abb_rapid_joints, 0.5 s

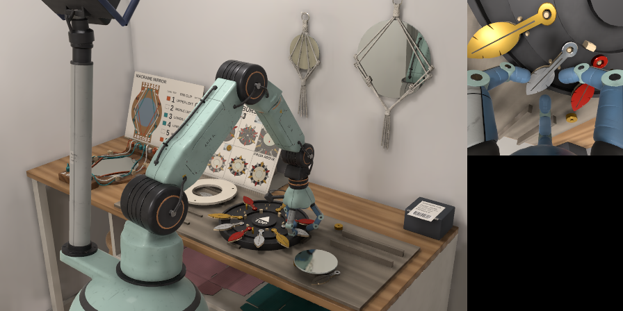R joints 5 38 99 -5 35 -8, 493 -63 41, -1 -6 -100, 99 11 -1, 42, tips 0 -30 133, 25 14 133, -24 14 132. Torso joints 259. Base. Camera -857 -932 950, 71 59 -38, 64 -77 -2
MoveAbsJ [5.2,37.8,98.7,-4.7,35.0,-7.9], vmax, fine, tool0;
g_MoveTo 41.6;
Set_thumb [0.0,-29.6,132.7];
Set_index [24.7,14.1,132.6];
Set_middle [-24.4,14.2,132.3];
Set_torso [259.4];
Set_base [0.0,0.0,0.0];

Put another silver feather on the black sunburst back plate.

MoveAbsJ [1.1,31.0,100.7,-5.3,40.1,-8.3], vmax, fine, tool0;
g_MoveTo 42.2;
Set_thumb [0.0,-29.3,132.8];
Set_index [25.3,14.2,132.9];
Set_middle [-24.5,14.6,132.3];
